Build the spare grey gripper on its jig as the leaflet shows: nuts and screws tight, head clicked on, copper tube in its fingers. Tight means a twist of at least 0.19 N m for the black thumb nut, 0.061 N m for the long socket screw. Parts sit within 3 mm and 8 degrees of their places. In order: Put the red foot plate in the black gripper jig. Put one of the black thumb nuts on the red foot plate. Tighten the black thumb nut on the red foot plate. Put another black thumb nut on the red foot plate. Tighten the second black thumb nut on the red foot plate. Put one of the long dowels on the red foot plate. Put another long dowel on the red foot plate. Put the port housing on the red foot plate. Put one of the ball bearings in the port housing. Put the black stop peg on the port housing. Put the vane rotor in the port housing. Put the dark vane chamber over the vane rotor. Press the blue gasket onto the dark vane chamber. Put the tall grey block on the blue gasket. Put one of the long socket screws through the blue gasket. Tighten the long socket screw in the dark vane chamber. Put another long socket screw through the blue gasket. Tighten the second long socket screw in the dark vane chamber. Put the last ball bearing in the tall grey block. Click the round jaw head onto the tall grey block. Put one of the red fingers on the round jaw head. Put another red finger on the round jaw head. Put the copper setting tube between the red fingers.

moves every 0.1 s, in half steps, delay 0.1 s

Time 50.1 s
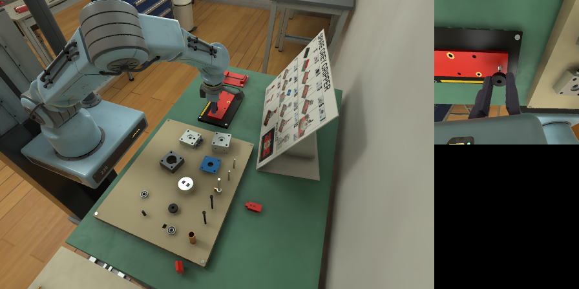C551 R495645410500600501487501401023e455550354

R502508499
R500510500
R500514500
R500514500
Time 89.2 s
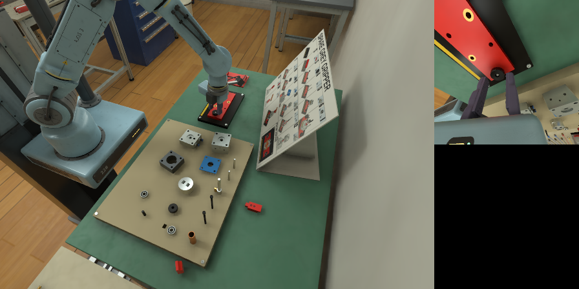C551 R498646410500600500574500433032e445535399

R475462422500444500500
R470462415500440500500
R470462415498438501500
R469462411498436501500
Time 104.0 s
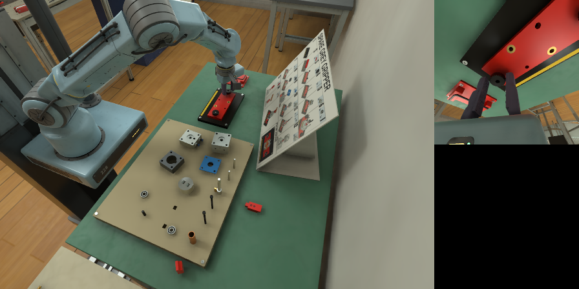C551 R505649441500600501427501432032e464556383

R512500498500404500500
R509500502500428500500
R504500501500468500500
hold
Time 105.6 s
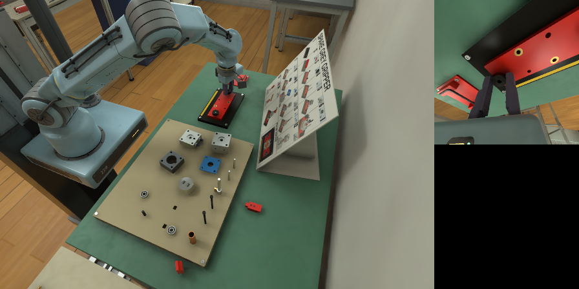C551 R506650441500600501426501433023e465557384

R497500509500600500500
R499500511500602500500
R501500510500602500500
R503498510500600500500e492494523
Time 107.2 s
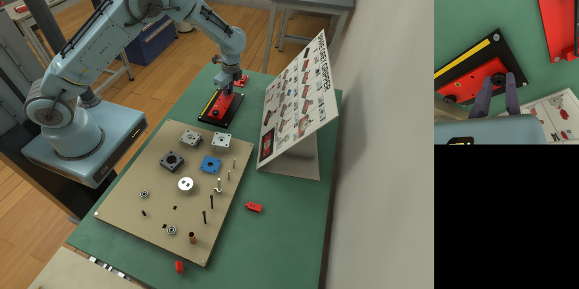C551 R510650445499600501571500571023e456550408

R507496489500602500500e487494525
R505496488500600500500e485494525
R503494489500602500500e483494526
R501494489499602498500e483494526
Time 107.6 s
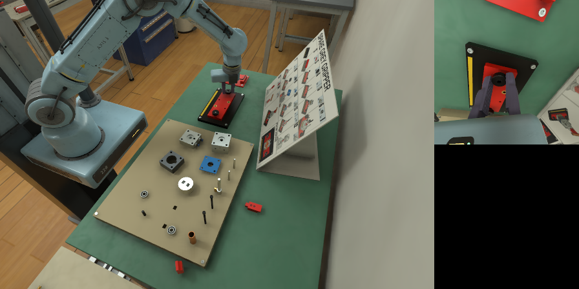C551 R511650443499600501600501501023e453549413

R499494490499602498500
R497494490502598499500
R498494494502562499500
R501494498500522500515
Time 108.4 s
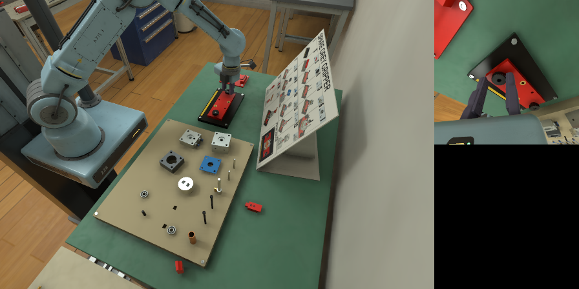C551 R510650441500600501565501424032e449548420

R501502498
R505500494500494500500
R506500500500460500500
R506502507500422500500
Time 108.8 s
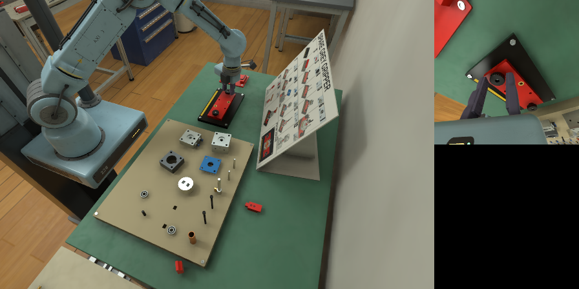C551 R511650440500600501570501428032e449548420

R505502511498404501500
R505500511498398501500
R502500514500398500500
R500500513500400500500
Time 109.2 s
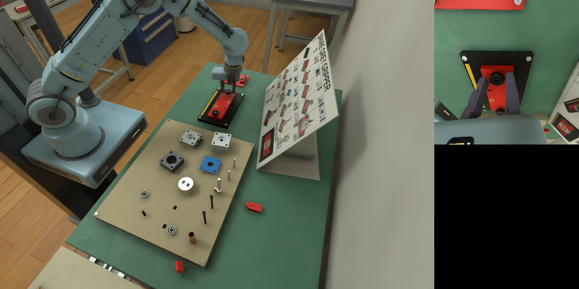C551 R512650443499600500600501493032e453549415

R495500512500400500500e514504471
R493500512500398500500e514504471
R493502511500398500500e513504475
R490502509500398500500e512504476
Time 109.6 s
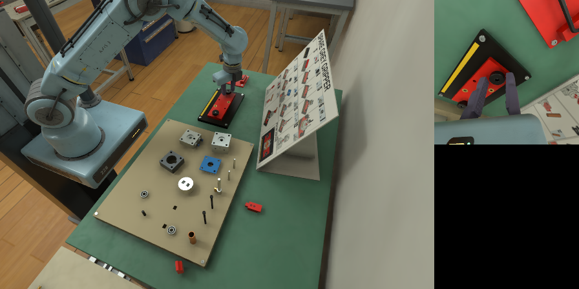C551 R511650445500600501576500565032e456550409

R489502505498400501500e509504474
R487500504498400499500
R487500504500400500500
R487500500500398500500
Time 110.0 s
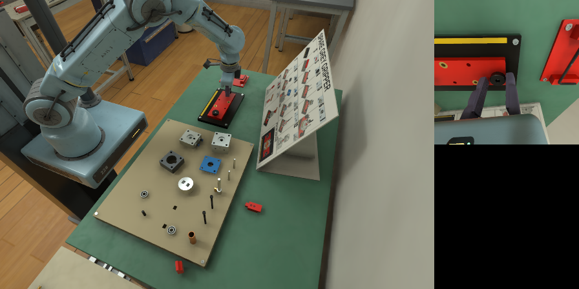C551 R508650447500600500509500600032e458551404

R489502497500398500500
R488500495500400500500
R489500493500400500500
R491500490500400500500
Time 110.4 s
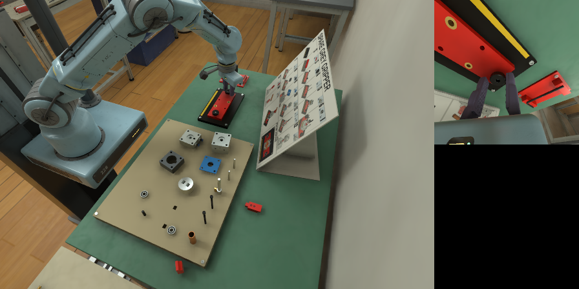C551 R506650446500600501436499577032e460551398

R493502490500400500500e513510465
R494502487500400500500e513512465
R498500486500400500500e509510468
R498500488500400500500e510512470
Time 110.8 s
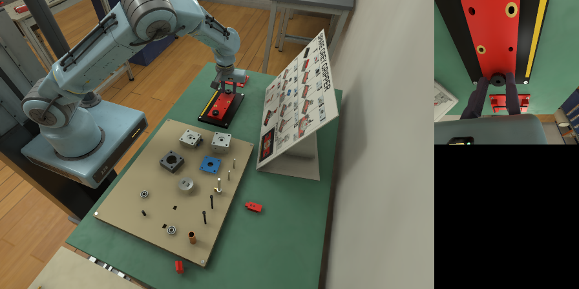C551 R504650443500600501401500510032e462553390

R503502489500398500500e510514472
R505500488500400500500e511514474
R505500490500402500500e510516476
R508502491500404500500e510518478
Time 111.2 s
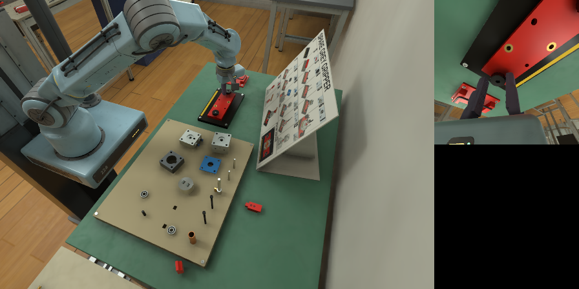C551 R505650441500600501421500438032e464556384

R511500495500402500500
R512500498500404500500
R509500502500432500500
R504500501500472500500
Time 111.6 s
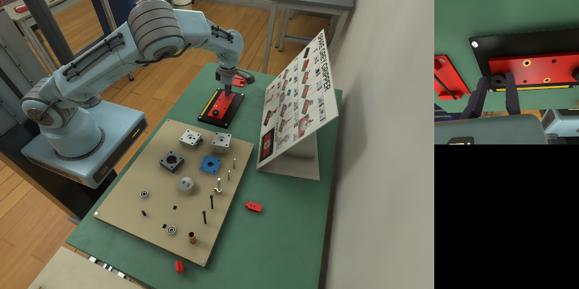C551 R507650440500600501480501402032e466560380

hold
hold
R500500500500500500468
hold
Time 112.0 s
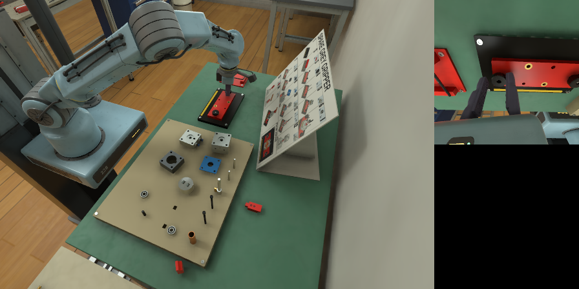C551 R508650440500600501487501401032e467560380

hold
hold
hold
hold
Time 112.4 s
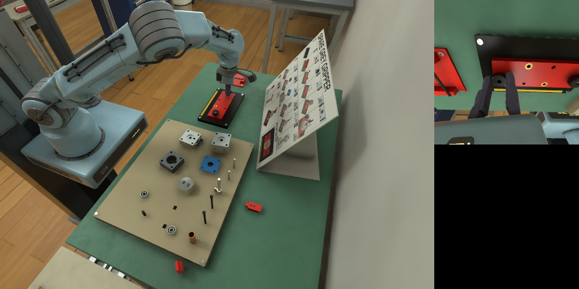C551 R508650440500600501487501401024e467560380

R498500501500514500500
R494500502500550500500
R493500504500582500500
R491500505500596500500e493488512
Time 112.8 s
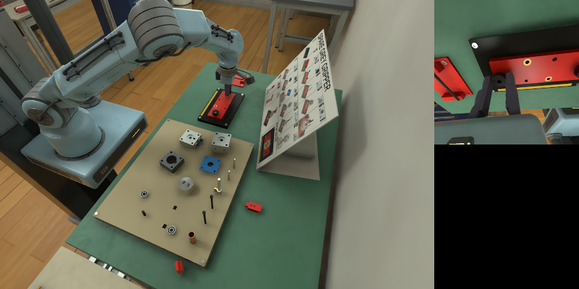C551 R507650440500600501462501408023e466559381

R493500506500596500500
R494500508500598500500
R497500509500600500500
R499500511500602500500
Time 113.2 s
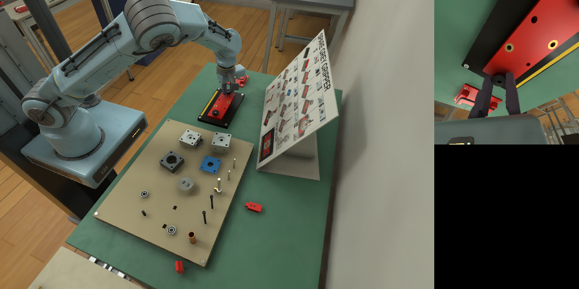C551 R505650442500600501409500458023e464556385

R501500510500602500500
R503498510500602500500
R505498509500602500500e493492525
R507498508500600500500e493494525
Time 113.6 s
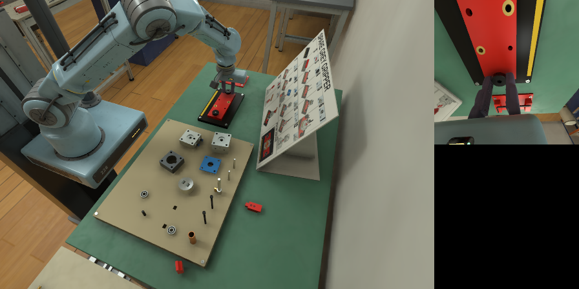C551 R505650444500600501406499534023e462553391

R509498508500600500500e492492528
R510498505500602500500e490492530
R512498505500600500500e490494530
R511498503500600500500e492496528
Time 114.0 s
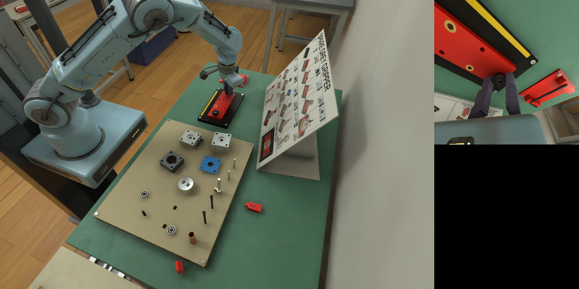C551 R506650446500600501456499590023e460552397

R513498500499602498500e490494528
R512498498500602500500e490494528
R511496497500602500500e489494526
R511496495500602500500e489496526
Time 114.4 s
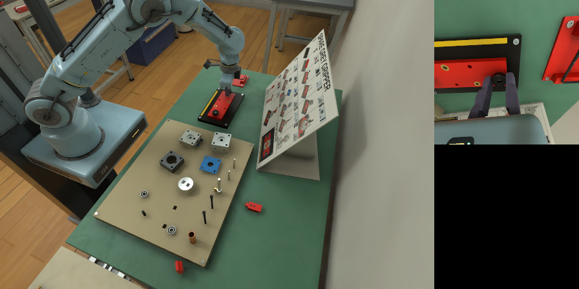C551 R509650446500600501532499595023e458551403

R510496493500600500500e489496526
R510496491500602500500e489494526
R508496491500602500500e488494524
R505496490500600500500
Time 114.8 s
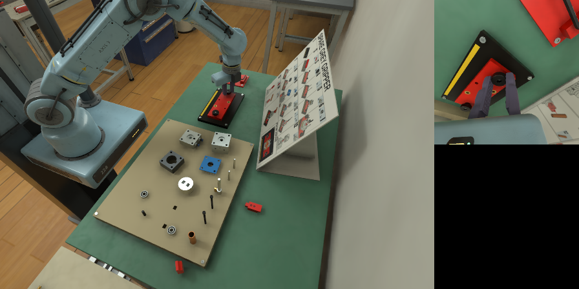C551 R510650444500600501589500545023e456550409

R503496491500600500500
R502496491500600500500
R500494492500602500500
R500494492500600500500
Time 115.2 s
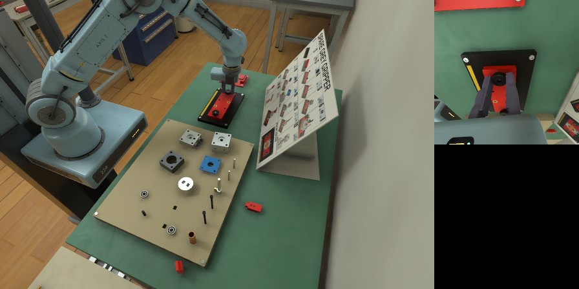C551 R510651442499600500595501470023e453549415

R498494492502594499500
R501494496501556498500
R502494499499520498514
R504494499499504498509
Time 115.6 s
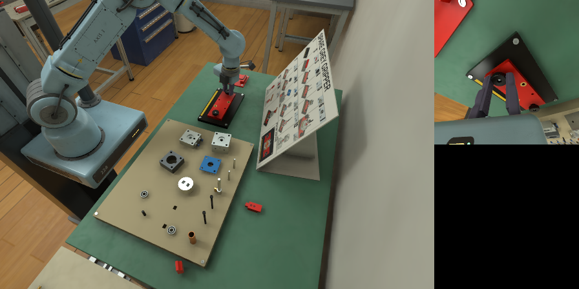C551 R509651441499600501566501425023e449548420

hold
hold
hold
hold
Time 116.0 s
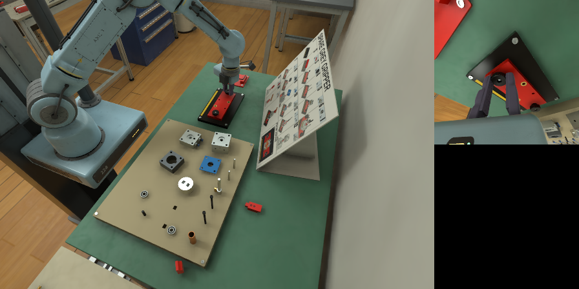C551 R509651441499600500565501424023e449548421

hold
hold
hold
R501500498
R503500497500492500500
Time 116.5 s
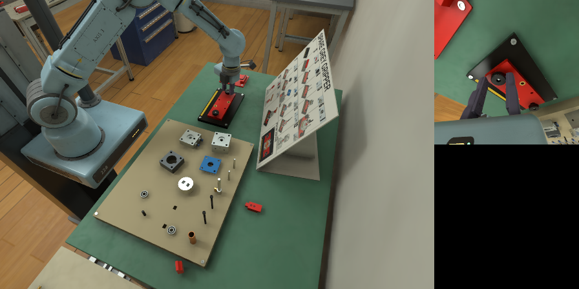C551 R510650441500600500565500424032e449548421

R507502502500456500500e514504477
R507502508500418500500
R505500509498402501500
R503500511498400501500
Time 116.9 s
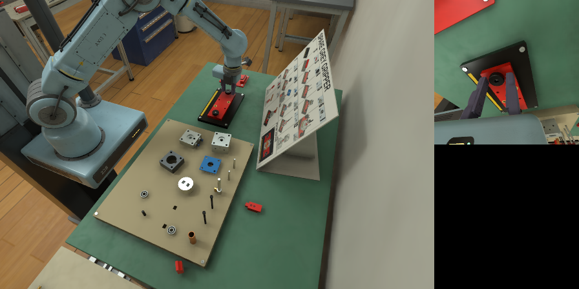C551 R511650441500600501591500458032e451548416

R502500514500398500500
R500500513500400500500
R496500514498400501500
R493502512498398501500
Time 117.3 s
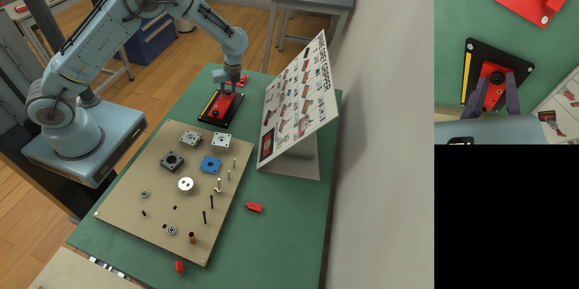C551 R511650444500600501594500534032e454550411

R493502511500400500500
R490502507500400500500e514506471
R489502505498400501500e512506471
R489500503498400501500e511504474
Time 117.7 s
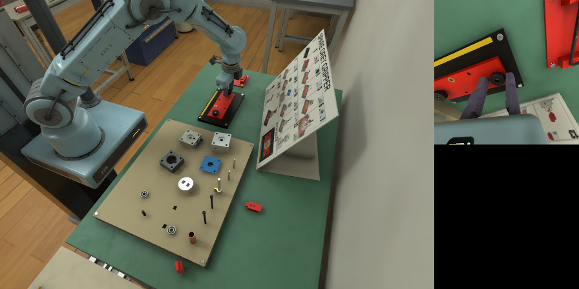C551 R510650446500600501544500590032e457551406

R487500504500400500500
R485500500500398500500
R486500496500398500500
R488500495500400500500
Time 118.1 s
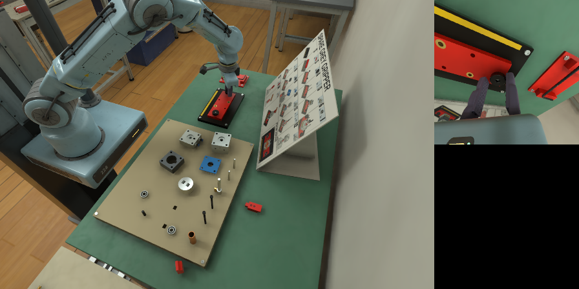C551 R507650447500600501468499595032e459551400

R489502493500400500500
R491502490500400500500
R494500487500398500500
R495500489500398500500e511512466
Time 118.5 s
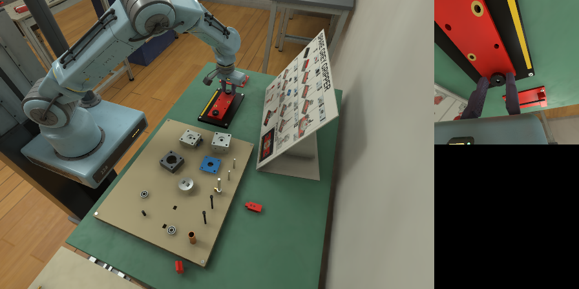C551 R505650445500600501411500546032e461552394

R497500489500398500500e511514467
R500502487500400500500e512514469
R502500487500400500500e510514472
R505500488500398500500e511514474
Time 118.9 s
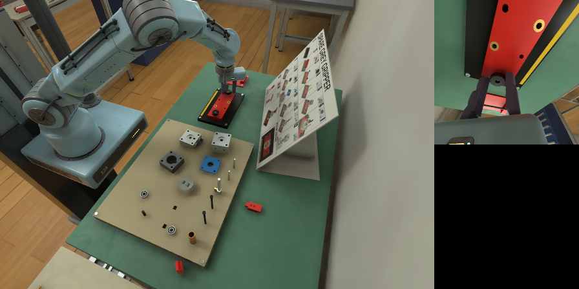C551 R504650442500600501404500471032e463555387

R507502489500400500500e510516476
R510502491500404500500e511516480
R511500497500404500500e510518485
R512500498500408500500e511518488
